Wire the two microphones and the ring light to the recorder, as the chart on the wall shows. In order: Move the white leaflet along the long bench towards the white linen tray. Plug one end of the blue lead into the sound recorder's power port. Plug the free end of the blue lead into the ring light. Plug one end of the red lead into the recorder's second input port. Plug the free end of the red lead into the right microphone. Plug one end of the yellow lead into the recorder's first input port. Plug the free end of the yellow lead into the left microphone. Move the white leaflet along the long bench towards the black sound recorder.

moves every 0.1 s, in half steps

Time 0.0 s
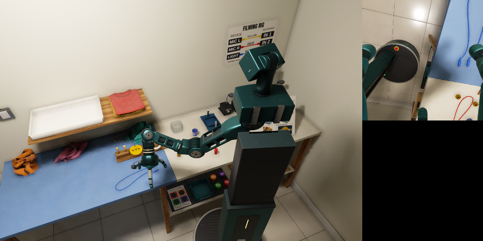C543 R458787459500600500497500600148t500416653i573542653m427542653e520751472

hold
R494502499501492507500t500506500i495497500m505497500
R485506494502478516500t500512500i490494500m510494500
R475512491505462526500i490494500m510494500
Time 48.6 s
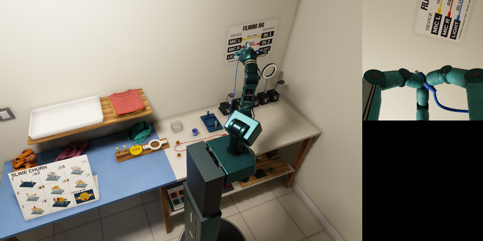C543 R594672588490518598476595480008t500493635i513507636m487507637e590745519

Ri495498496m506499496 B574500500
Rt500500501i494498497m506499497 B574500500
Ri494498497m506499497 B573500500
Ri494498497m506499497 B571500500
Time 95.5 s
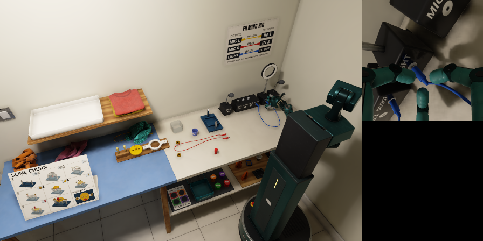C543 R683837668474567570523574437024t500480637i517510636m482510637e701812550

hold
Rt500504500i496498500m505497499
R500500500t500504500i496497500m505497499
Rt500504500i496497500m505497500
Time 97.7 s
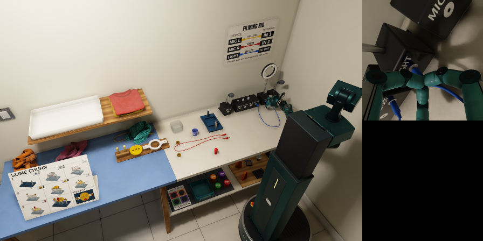C543 R683837668474567570523574437003t500494635i508505637m488507637e701811551

R494500512i488493491
R494500512m512493491
R494500512
R494500512
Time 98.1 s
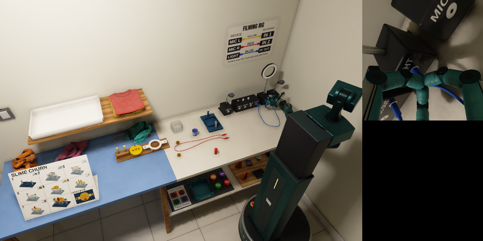C543 R683837670474567570523574437003t500495635i508505637m488507637e700809553

R494500512
hold
hold
R497500505i488493491
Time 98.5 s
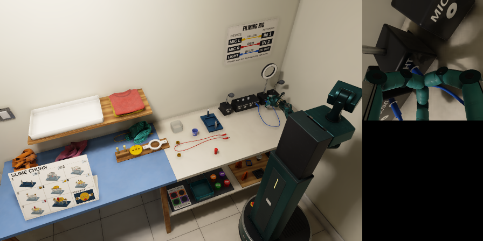C543 R683837670474567570523574437003t500495635i508505637m488507637e700809553

R498500501t500501498i493496493m508495493
R499498498503500500500t500493501i501501498m501499497
R500496497507500502500t500488502i507504500m496502499
R501490494507500502500t500488503i508504500m495503500
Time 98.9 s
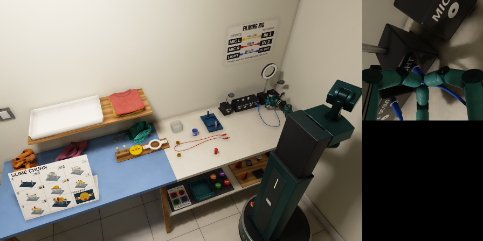C543 R682836669473564572522577440011t500487636i512507636m487507636e700811551

R503486490506500501500t500492501i508504500m495503500
R504484489t500497500i503502500m498501500
R506478488501500502500
R506466482
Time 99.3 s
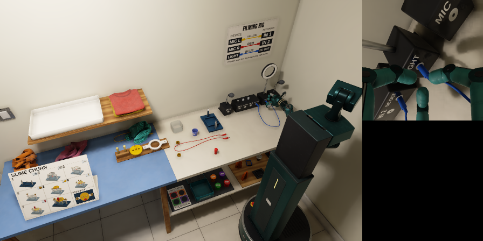C543 R683832667473563573522578441021t500481636i516509636m484509636e701813549

R508458478
R506472485
hold
R500500500
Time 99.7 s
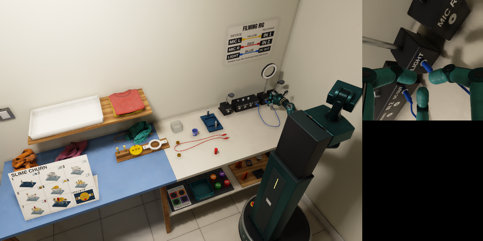C543 R684827664473563573522578441021t500481636i516509636m484509636e701816547

hold
R500498500500502500500t500498500i501501500m498501500
R502494496508506501500
R503492490517512502500
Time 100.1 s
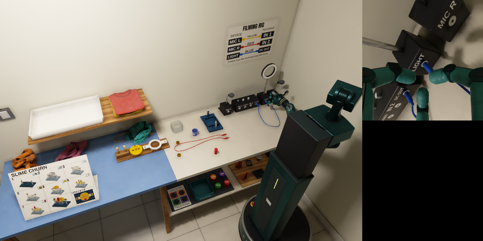C543 R685826664475559577519580444023t500480636i517510636m483510636e701817546

R500492484524520504500
R500488480529528505500
R499490476527530505500
R496492475520528502500
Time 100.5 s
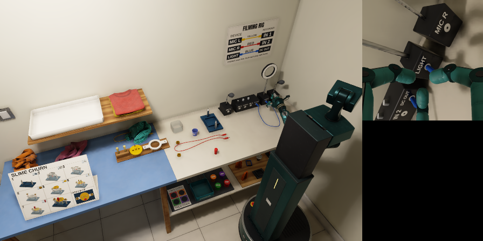C543 R685823660490543590507590458024t500480636i517510636m482510636e697824536

R492490476518524501500
R487486474520526502500
R476480460521538507500
R466478443520552510500
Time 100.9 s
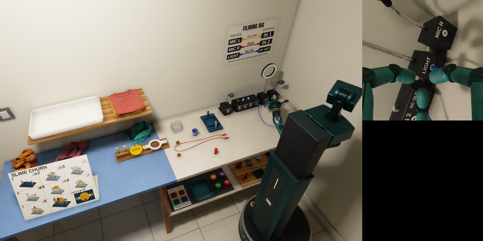C543 R682819652512529595494596472024t500480636i517510636m482510636e690828530

R462488436507558512500
R462494438494560518500
R463496440483558521500
R464494442476556524500
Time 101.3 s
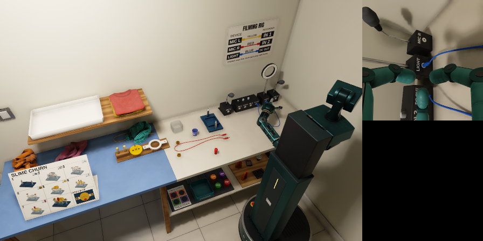C543 R675818638547538580470592474024t500480636i517510636m482510636e676825530

R471494444471552528500
R478498446468550527500
R489508450467550529500
R500516454465546527500
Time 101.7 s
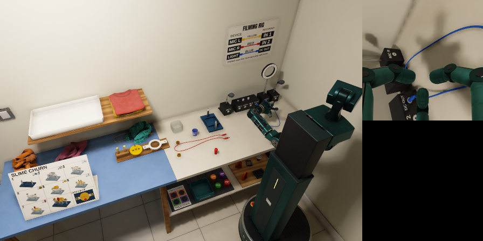C543 R672820626560561552445578471024t500480636i517510636m482510636e664813538

R508518461470540523500
R512516470476534518500
R510512477481526515500
R508510484487516510500
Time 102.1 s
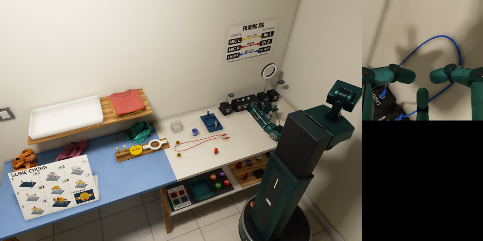C543 R674824618559578522426563475024t500480636i517510636m482510636e661804546

R504506492494508505500
hold
hold
hold
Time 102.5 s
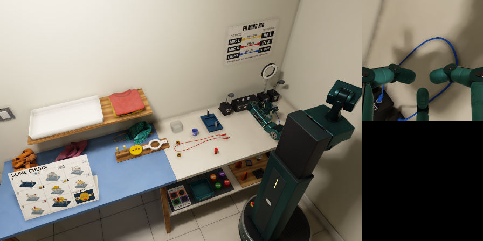C543 R674825617558579519425561476024t500480636i517510636m482510636e661802547

B498500500
B492500500
B482500499
B472500499
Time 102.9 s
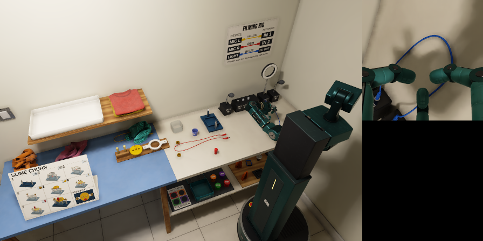C543 R670825616558579519424561476024t500480636i517510636m482510636e658802546

B464500498
B457500498
B450500497
B443500497
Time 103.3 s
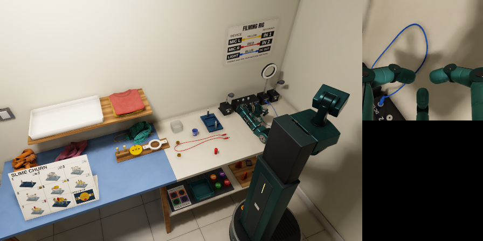C543 R651825608558579519424561476024t500480636i517510636m482510636e641802539

B439500497
B435500497
B433500496
B432500496
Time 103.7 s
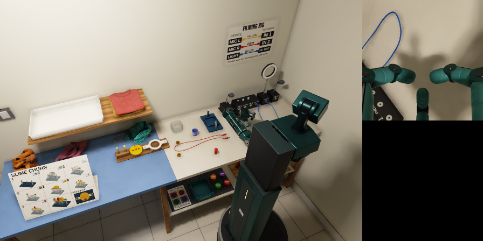C543 R625825598558579518424561477024t500480636i517510636m482510636e615802529

B433500497
B435500497
B437500496
B441500497
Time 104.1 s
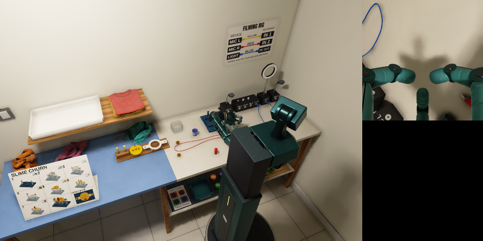C543 R599825588559579518424561478024t500480636i517510636m482510636e588802519

B447500497
B454500498
B462500498
B470500498
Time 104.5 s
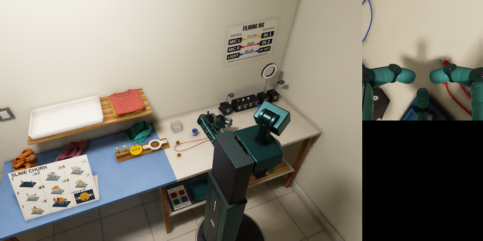C543 R582825582559579517424561478024t500480636i517510636m482510636e569802512

B479500499
B487500500
hold
hold
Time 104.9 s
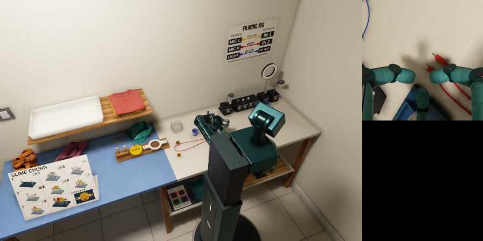C543 R578825580559579517424561478024t500480636i517510636m482510636e563802510

hold
hold
hold
R513532487
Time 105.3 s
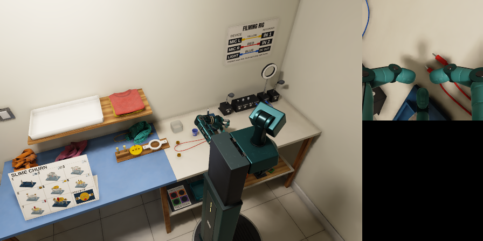C543 R578825580559579517424561478024t500480636i517510636m482510636e563802510

R527566476500498500500
R530572474
R524560479500498500500
R513546487
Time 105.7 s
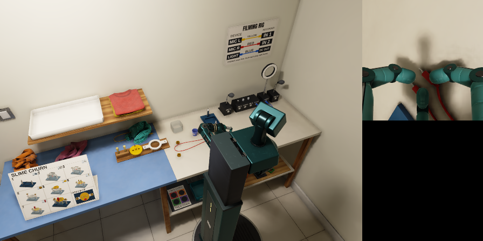C543 R584840575558579518424561477024t500480636i517510636m482510636e568813504

R503532498
R498520504
R499510508
R499506508m500500501
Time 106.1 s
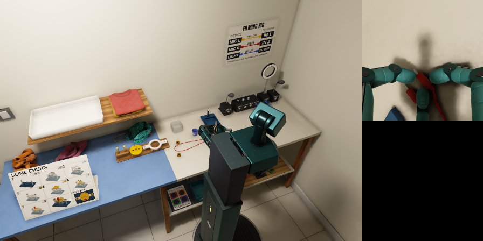C543 R584844576559579518424561477024t500480636i517510636m483510635e569813504

R499508506t500503500i498499500m501499501
R498510504t500505500i496498500m504498500
R500510500t500505500m504498500
R502508499t500504500i496498500m504498500
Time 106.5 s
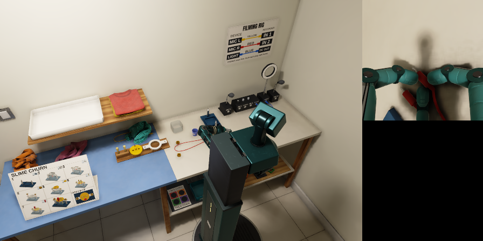C543 R584845577558579518424561477016t500484636i514508636m486508636e568812505

Rt500504500i496498500m504498500
Rt500504500m504498500
Rt500504500i501500500m499500500
Rt500504500
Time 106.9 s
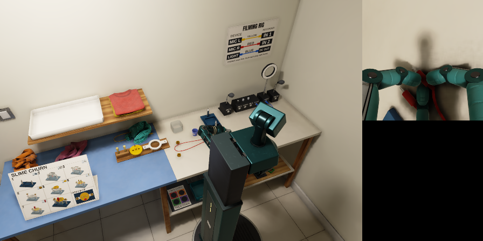C543 R584845577558579518424561477011t500489636i513508636m487507637e568812505

Rt500504500
Rt500504500
Rt500500499m501500500
Rt500501498i497498498m503498498
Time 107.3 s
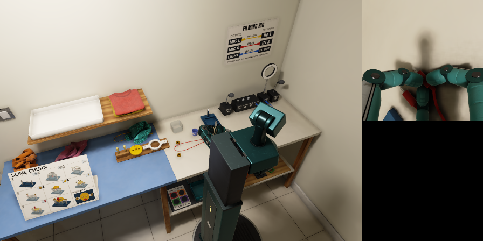C543 R584845577558579518424561477010t500491636i513508636m487508636e568812505

R500508500t500502498i496498498m504497498
hold
hold
R501500502
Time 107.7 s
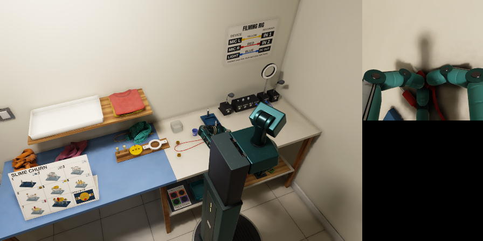C543 R584845577558579518424561477008t500493634i513508636m487508636e568812505

Rm504498497
R500502500
hold
hold
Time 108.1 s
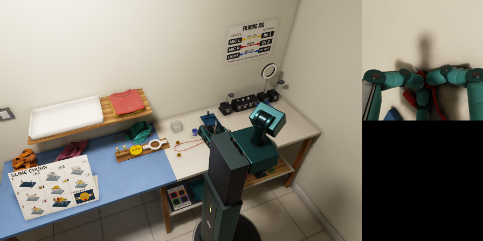C543 R584845577558579518424561477008t500493634i513508636m487508636e568812505

hold
hold
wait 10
R500494500
R500484500
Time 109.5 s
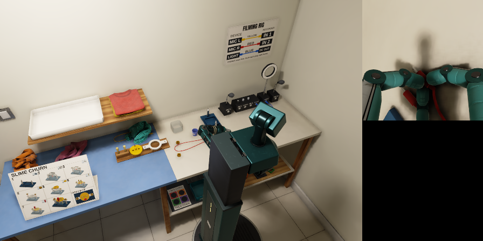C543 R584844577558579518424561477008t500493634i513508636m487508636e568812505

R500468500
R501452502
R501440512500492500500
R503430526498484501500
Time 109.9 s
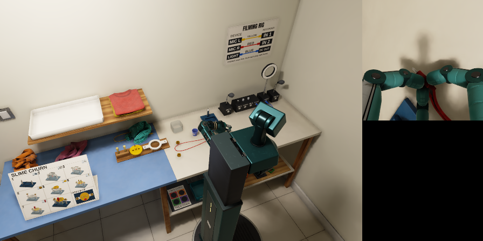C543 R584833579557579520425561473008t500493634i513508636m487508636e568811505

R506418536498478501500
R507408545500472500500
R512406554500470500500
R516412559502470499500
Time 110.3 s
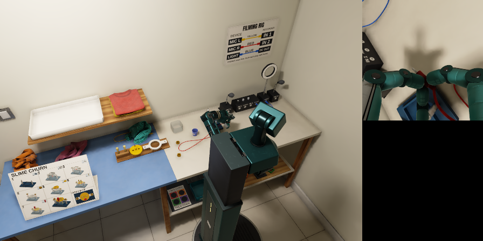C543 R586813590552580531432560458008t500493634i513508636m487508636e569807510

R516426556502472499500
R515438549503476500500
R511452537503480500500
R508464527503486500500
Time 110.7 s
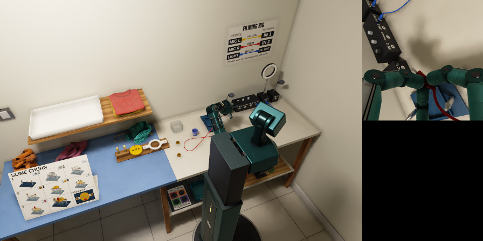C543 R588801600546579540440561448008t500493634i513508636m487508636e572801516

R505480513502492499500
hold
hold
hold
hold
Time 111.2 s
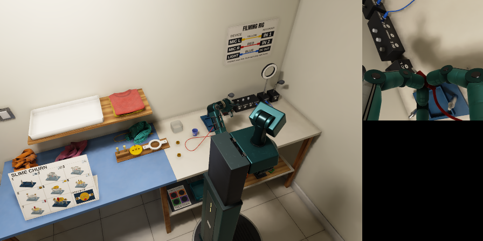C543 R589799601545579541442561447008t500493634i513508636m487508636e573800516

R500500500 B507500500
B518500501
B530500503
B541500504
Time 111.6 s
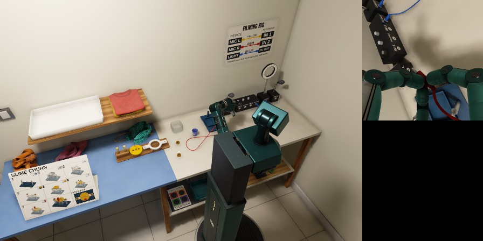C543 R593799603546579541442562447008t500493634i513508636m487508636e579800519

B551500504
B558500505
B561500505
B563500505
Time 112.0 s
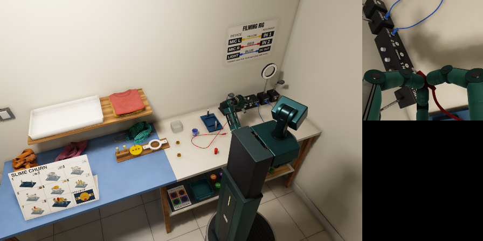C543 R613799611545579542442561446008t500493634i513508636m487508636e601800527

B561500505
B558501505
B551500505
B542500502
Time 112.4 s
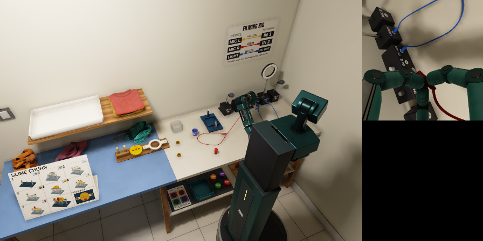C543 R638799621544579542443561445008t500493634i513508636m487508636e624800536

B532500502
B519500502
hold
hold
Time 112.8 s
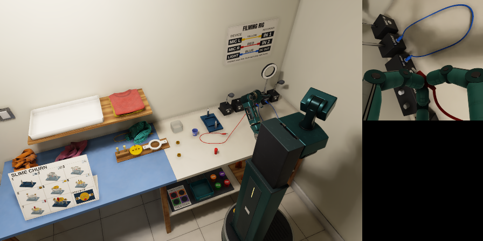C543 R646800625544579543443561444008t500493634i513508636m487508636e633800539

hold
hold
hold
R508510504509494495500
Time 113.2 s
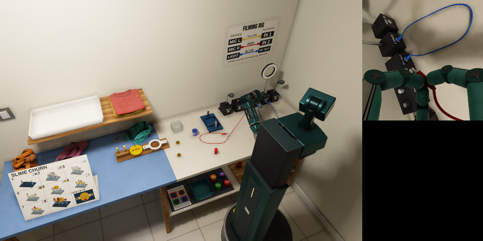C543 R646799624544579543444561445008t500493634i513508636m487508636e632800539

R513520507520488487500
R523532513532482480500
R529542518540476474500
R533546520543470471500
